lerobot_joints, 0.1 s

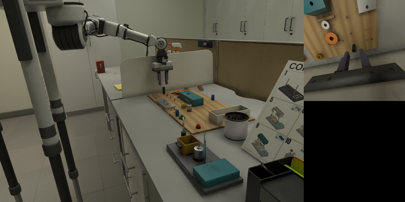R joints -74 98 109 99 84 70 68, 696 242 78, 0 0 -100, -100 0 0, 30. Torso joints 650. Base. Camera 263 -887 382, 28 90 -32, 94 -32 -7
{"j1.pos": -74.5, "j2.pos": 98.3, "j3.pos": 109.2, "j4.pos": 98.8, "j5.pos": 84.4, "j6.pos": 69.9, "j7.pos": 68.2, "grip.pos": 28, "t1.pos": 650.3, "forward.pos": 0.0, "left.pos": 0.0, "turn_left.pos": 0.0}

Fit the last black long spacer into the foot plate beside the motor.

{"j1.pos": -74.2, "j2.pos": 97.9, "j3.pos": 109.6, "j4.pos": 98.6, "j5.pos": 84.8, "j6.pos": 69.5, "j7.pos": 68.1, "grip.pos": 28, "t1.pos": 650.3, "forward.pos": -0.1, "left.pos": 0.1, "turn_left.pos": 0.0}
